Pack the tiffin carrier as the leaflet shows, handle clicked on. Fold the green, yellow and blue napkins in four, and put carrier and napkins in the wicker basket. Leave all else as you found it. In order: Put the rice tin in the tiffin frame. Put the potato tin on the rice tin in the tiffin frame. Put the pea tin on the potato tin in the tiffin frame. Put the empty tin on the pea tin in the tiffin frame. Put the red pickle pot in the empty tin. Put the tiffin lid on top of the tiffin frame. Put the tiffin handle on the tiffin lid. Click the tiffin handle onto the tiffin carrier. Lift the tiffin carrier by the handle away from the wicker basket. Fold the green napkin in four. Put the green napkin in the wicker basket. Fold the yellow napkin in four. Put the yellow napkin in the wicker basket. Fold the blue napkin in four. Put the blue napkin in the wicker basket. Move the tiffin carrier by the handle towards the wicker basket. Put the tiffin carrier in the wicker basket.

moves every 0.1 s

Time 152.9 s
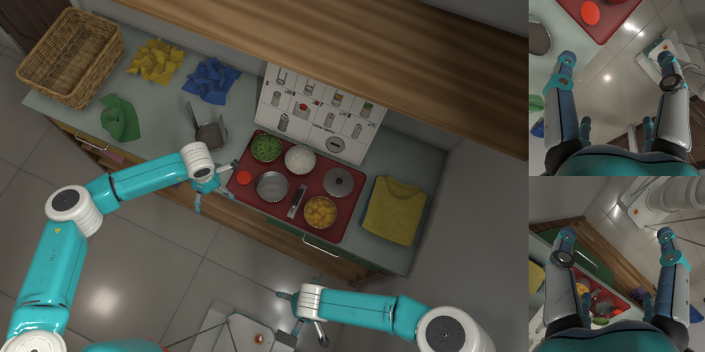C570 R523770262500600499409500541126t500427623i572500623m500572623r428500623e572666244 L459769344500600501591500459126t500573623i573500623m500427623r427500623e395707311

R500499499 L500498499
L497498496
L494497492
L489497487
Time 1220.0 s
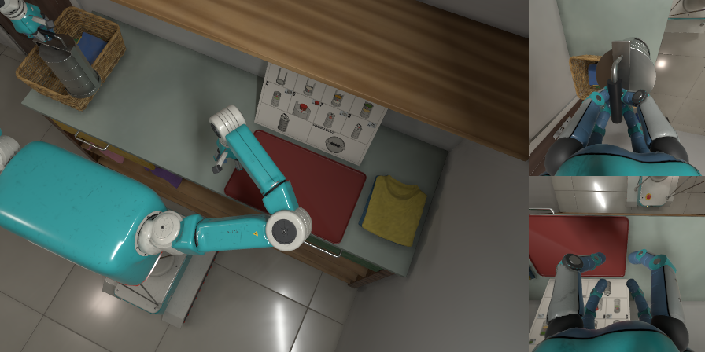C570 R477764366500600500465500594046t500470623i530500623m500530624r470500623e513726304 L341733452509598519538514409000t500505623i505500624m500495622r495500622e275708418

L480495508t498463464i454501447r542501446
L480495508t498463464i454501447r542501446
L480494508t498463463i454502447r542501446
L480495508t498463463i454502447m500539452r542501446
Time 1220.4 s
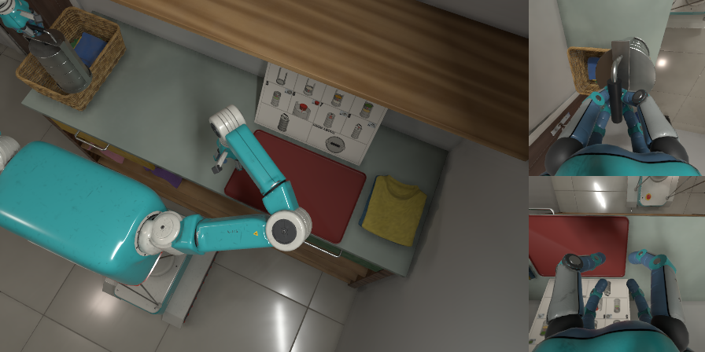C570 R477764366500600500465500594046t500470623i530500623m500530624r470500623e513726304 L333733457509598519538514409000t500505623i505500624m500495622r495500622e271711417

L480495508t498463463i454501447m500540451r542501446
L480495509t498463463i454502447r542501446
L481495509t498463463i454502447m500539452r542501446
L481496509t498463463i454502447r542501446
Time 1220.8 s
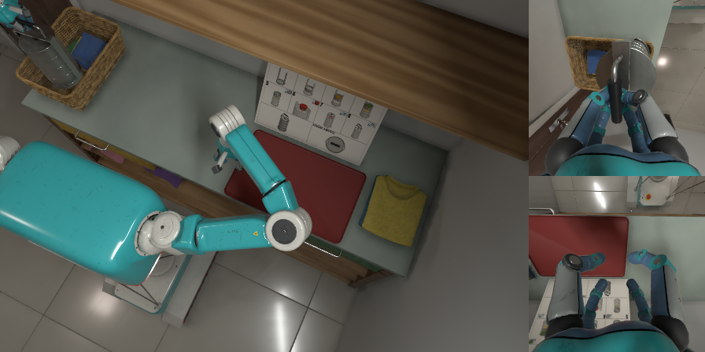C570 R477764366500600500465500594046t500470623i530500623m500530624r470500623e513726304 L324733462509598519538514409000t500505623i505500624m500495622r495500622e267714415

L481495509t498463463i454502447r542501446
L481495508t498463463i454502447r542501446
L481495508t498463463i454502447r542501446
L484495507t498463463i454502447r542501445
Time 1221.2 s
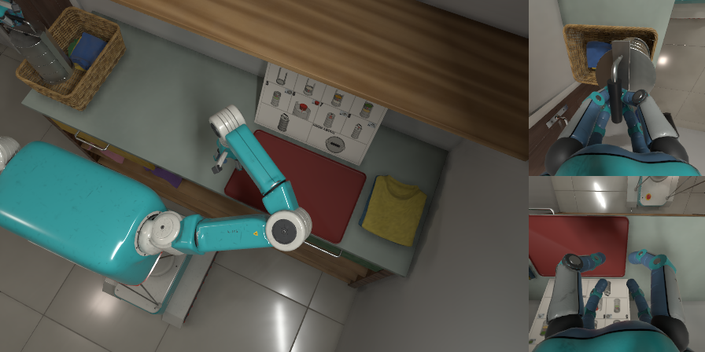C570 R477764366500600500465500594046t500470623i530500623m500530624r470500623e513726304 L316733466509598519538514409000t500505623i505500624m500495622r495500622e264715414

L488495505t498463463i454502447r542501445e496500495
L491495503t498463463i454502447r542501445e497499496
L494494501t498463463i454502447r542501445e498500498
L497495500t498463463i454502447r542501445e499500498
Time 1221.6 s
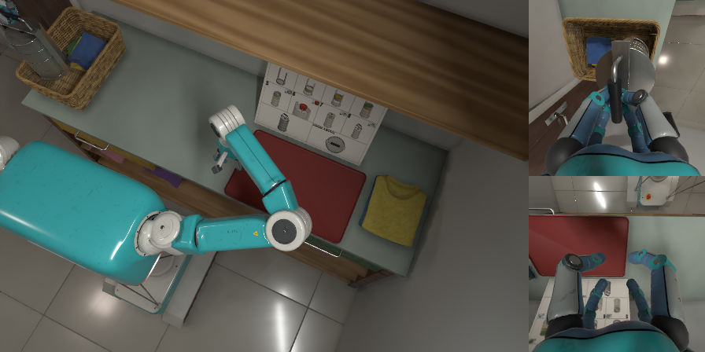C570 R477764366500600500465500594046t500470623i530500623m500530624r470500623e513726304 L313733468509598519538514409000t500505623i505500624m500495622r495500622e263716413

Lt498463463i454502447r542501445
Lt498462463i454502448m500540451r542501445
Lt498463463i454502447m500539452r542501445
Lt498462463i454502448r542501445
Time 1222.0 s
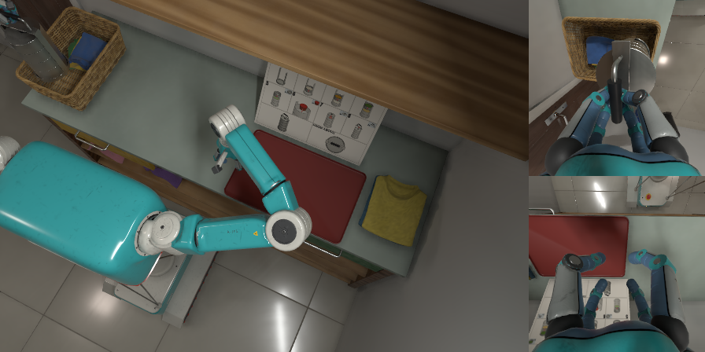C570 R477764366500600500465500594046t500470623i530500623m500530624r470500623e513726304 L312734469509598519538514409000t500505623i505500624m500495622r495500622e263716413

Lt498462463i454502448r542501445
L501494497t498462463i454502448r542501445
Lt498462462i454502447r542501445
Lt498462463i455502448m500540451r542501445
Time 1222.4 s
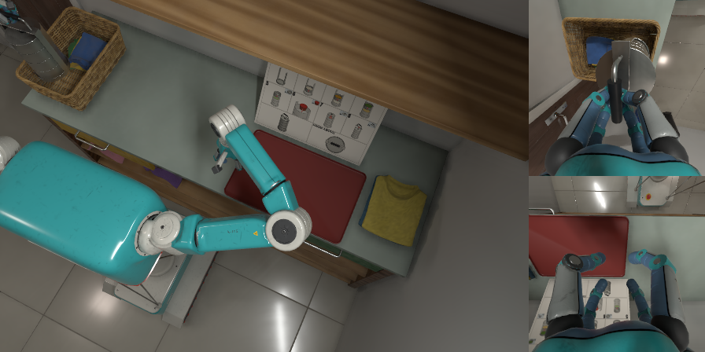C570 R477764366500600500465500594046t500470623i530500623m500530624r470500623e513726304 L313733468509598519538514409000t500505623i505500624m500495622r495500622e263715413

Lt498462463i454502448m500539452r542501445
Lt498462463i454502448r542501445
Lt498462463i454502448r542501445
Lt498462463i455502448r542501445
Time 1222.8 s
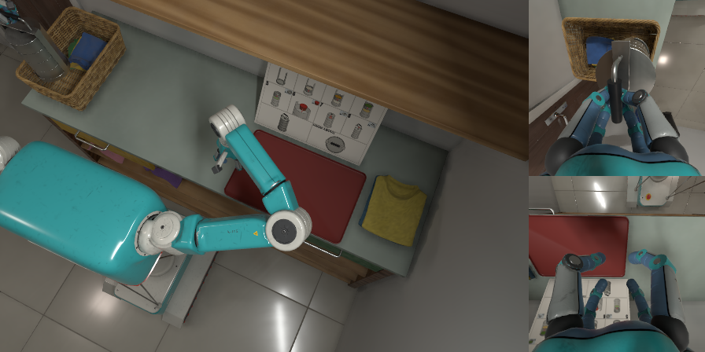C570 R477764366500600500465500594046t500470623i530500623m500530624r470500623e513726304 L313733468509598519538514409000t500505623i505500624m500495622r495500622e263715413

Lt498462463i455502448r542501445
Lt498462463i455502448m500539453r542501445
Lt498462463i455502448r542501445
Lt498462463i455502448r542501445
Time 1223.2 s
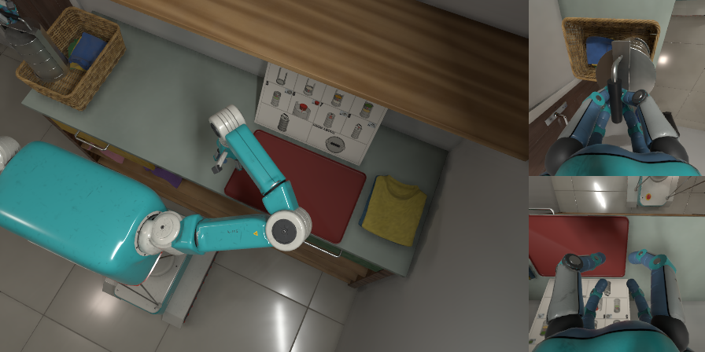C570 R477764366500600500465500594046t500470623i530500623m500530624r470500623e513726304 L313733468509598519538514409000t500505623i505500624m500495622r495500622e263715413

Lt498462463i455502448r542501445
Lt498462462i455502448r542501445
Lt498462462i455502448r542501445
Lt498462462i455502448r542501445
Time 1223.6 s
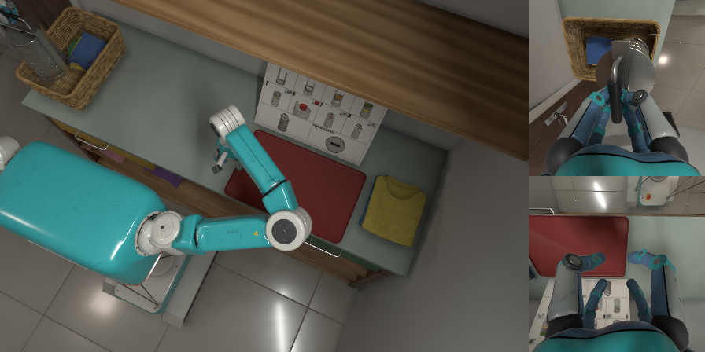C570 R477764366500600500465500594046t500470623i530500623m500530624r470500623e513726304 L313733468509598519538514409000t500505623i505500624m500495622r495500622e263715413

Lt498462462i455502448r542501444
L501497498500500499500t498462462i455502448r542501444
L501500499t498462462i455502448r542501444
L501503500t498462462i455502448r542501444
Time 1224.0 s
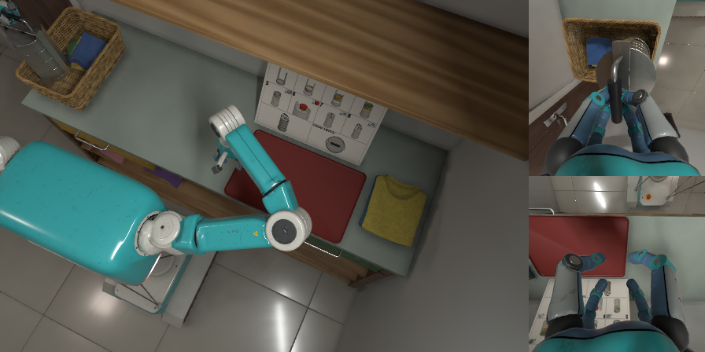C570 R477764366500600500465500594046t500470623i530500623m500530624r470500623e513726304 L313735469509598519538514409000t500505623i505500624m500495622r496500622e263716413

L501505500t498462462i455502448r542501444
L501507500t498462462i455502448r542501444
L500509501t498462462i455502448r542501444
L500509501t498462462i455502448r542501444
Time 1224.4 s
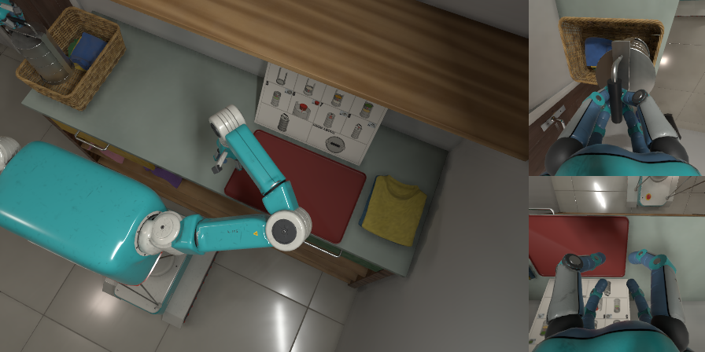C570 R477764366500600500465500594046t500470623i530500623m500530624r470500623e513726304 L313741470509598519538514409000t500505623i505500624m500495622r496500622e262717413

L501509500t498462462i455502448r542501444
L501509499t498462462i455502448r542501444
L501509499t498462462i455502449m500539454r542501444
L501509500t498462462i455502449r542501444
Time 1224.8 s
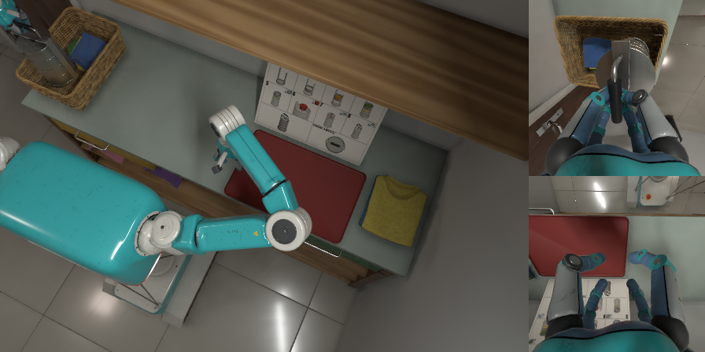C570 R477764366500600500465500594046t500470623i530500623m500530624r470500623e513726304 L314747471509598519538514409000t500505623i505500624m500495622r496500622e261719413

L501509500t498462462i455502449r542501444
L500509499t497462462i455502449r542501444
L500509499t497462462i455502449r542501444
L500508499t497462462i455502449r542501444
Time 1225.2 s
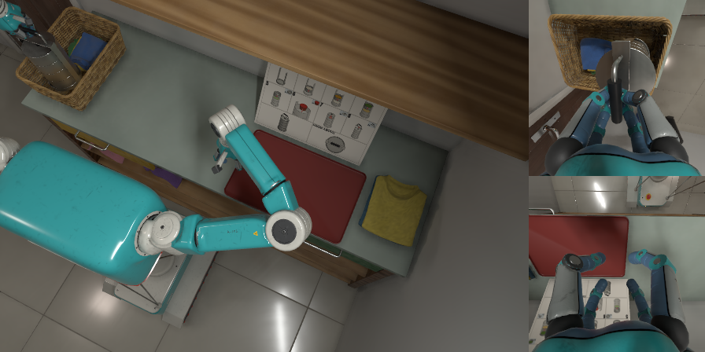C570 R477764366500600500465500594046t500470623i530500623m500530624r470500623e513726304 L314753471509598519538514409000t500505623i505500624m500495622r496500622e260721413

L500509499t497462462i455502449r542501444
L500509499t497462462i455502449r542501444
L500509498t497462462i455502449r542501444
L500509498t497462462i455502449r542501444
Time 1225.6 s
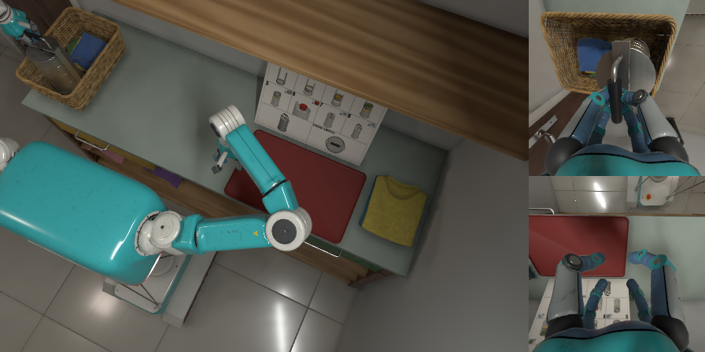C570 R477764366500600500465500594046t500470623i530500623m500530624r470500623e513726304 L314760472509598519538514409000t500505623i505500624m500495622r496500622e259722412

L500508498t497462462i455502449r542501444
L500507498t497462462i455502449r542501444
L500505498t497462462i455502449r542501444
L500502498t497462461i455502449r542501443
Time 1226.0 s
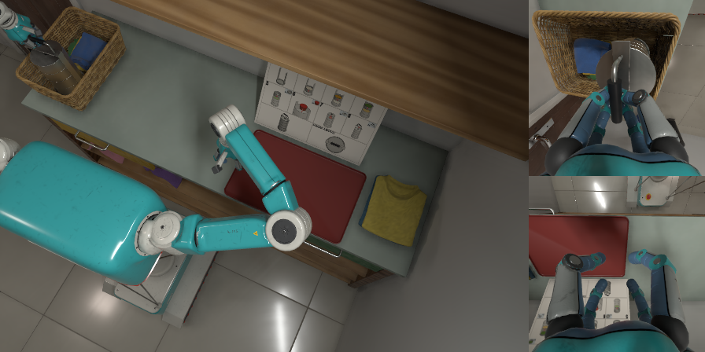C570 R477764366500600500465500594046t500470623i530500623m500530624r470500623e513726304 L314765472509598519538514409000t500505623i505500624m500495622r496500622e258724412

L499499498t497462461i455502449r542501443
Lt497462461i455502449r542501443
L500495498t497462461i455502449r542501443
Lt497462461i455502449r542501443
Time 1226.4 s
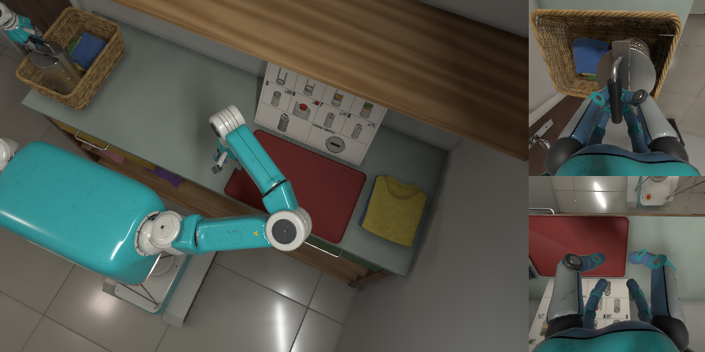C570 R477764366500600500465500594046t500470623i530500623m500530624r470500623e513726304 L314765472509598519538514409000t500505623i505500624m500495622r496500622e257724412

Lt497462461i455502449r542501443
Lt497462461i455502449r542501443
Lt497462461i455502449r542501443
Lt497462461i455502449r542501443
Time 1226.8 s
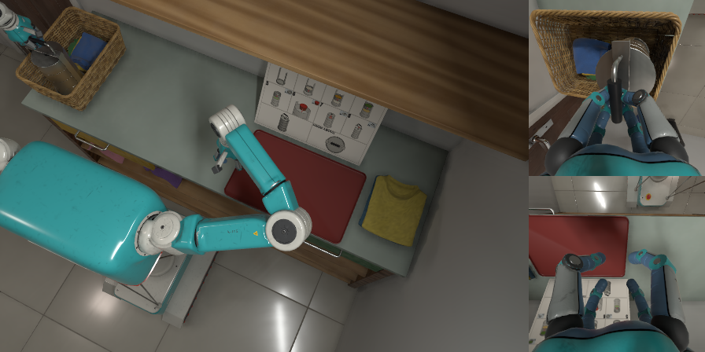C570 R477764366500600500465500594046t500470623i530500623m500530624r470500623e513726304 L314765472509598519538514409000t500505623i505500624m500495622r496500622e257724412

Lt497462461i455502449m500539455r542501443
Lt497462461i455502449r542501443
Lt497462461i455502449r542501443
L500495498t497462461i455502449r542501443
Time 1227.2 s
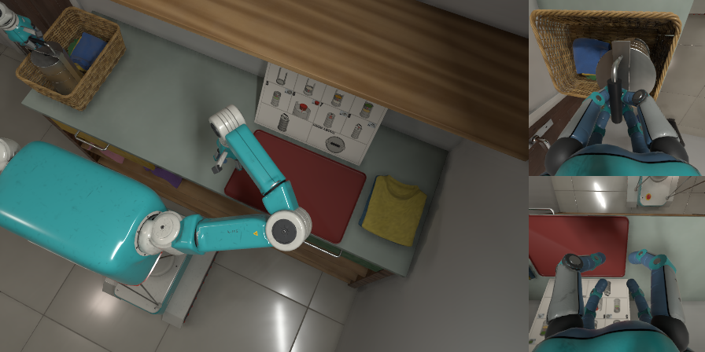C570 R477764366500600500465500594046t500470623i530500623m500530624r470500623e513726304 L314765472509598519538514409000t500505623i505500624m500495622r496500622e258724412

Lt497462461i455502449r542501443
L500496498t497462461i455502449r542501443
L500497498t497462461i455502450r542501443
L500498498t497462461i455502450r542501443
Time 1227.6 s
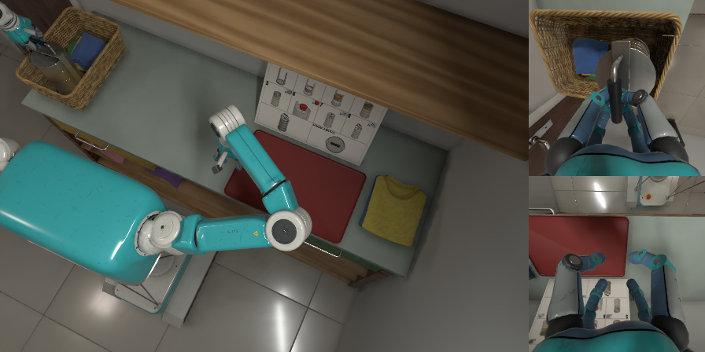C570 R477764366500600500465500594046t500470623i530500623m500530624r470500623e513726304 L314766472509598519538514409000t500505623i505500624m500495622r496500622e257724412

L500498498t497462461i455502450r542501443
L499499498t497462461i455502450r542501443
L499499498t497462461i455502449r542501442
L500498498t497462461i455502449r542501442
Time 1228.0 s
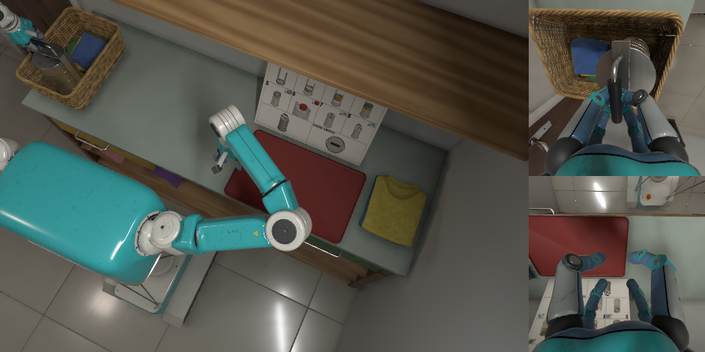C570 R477764366500600500465500594046t500470623i530500623m500530624r470500623e513726304 L314768472509598519538514409000t500505623i505500624m500495622r496500622e257724412

L500498498t497462461i455502449r542501442
L500498498t497462461i455502450r542501443
L500498498t497462461i455502450r542501443
L500499499t497462461i455502450r542501443
L499500500t497462461i455502450r542501442
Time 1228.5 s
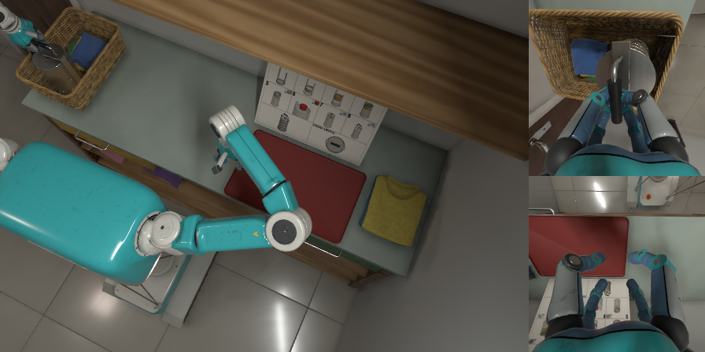C570 R477764366500600500465499594046t500470623i530500623m500530624r470500623e513726304 L315768471510598519538514409000t500505623i505500624m500495622r495500622e257724412

Lt497462461i455502450r542501442
Lt497462461i455502450r542501442
Lt497462461i455502450m499538456r542501442
Lt497462461i455502450r542501442
Lt497462461i455502450r542501442
L500503500t498473480i467502474m499528477r533502469
Lt500495497i493501497m500506497r507501496
Lt500501500i501500500m500499500r499500500
